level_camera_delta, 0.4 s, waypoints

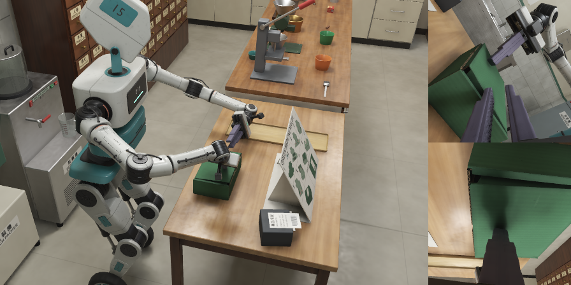R 70 1129 1441, 12 76 64, -96 -7 26, 0. L 97 1122 1595, -39 8 -92, -34 -94 7, 19. Base. Camera 2033, 1 58 82, 100 -2 0

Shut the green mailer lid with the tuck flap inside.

R501513499500500500501 L500500500 B500500500
